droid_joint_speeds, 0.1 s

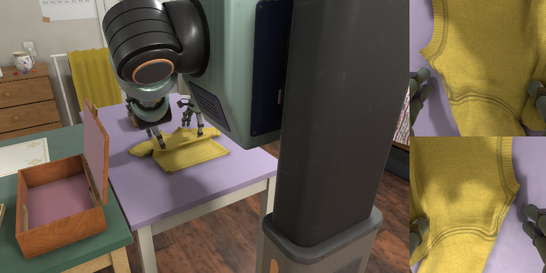R joints 49 -10 37 3 -81 7, 652 -92 20, 6 18 -98, 100 0 6, 118, tips 0 -70 144, 12 64 146, -12 64 146. L joints 45 -12 43 3 -84 8, 639 70 20, 5 -21 -98, -100 0 -5, 120, tips 0 72 144, 12 -66 147, -12 -66 147. Torso joints 721. Base. Camera -369 362 563, 79 -40 -46, -46 -89 -3

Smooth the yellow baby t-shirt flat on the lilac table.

[-0.06, -0.01, 0.10, -0.01, -0.04, 0.00, 0.01, 0.000, 0.009, 0.005, 0.000, 0.012, -0.002, 0.000, 0.000, 0.000, -0.04, -0.01, 0.06, -0.01, -0.02, 0.00, 0.00, 0.000, 0.000, 0.000, 0.000, -0.020, -0.001, 0.000, -0.013, 0.000, 0.001, 0.000, 0.000, 0.00]
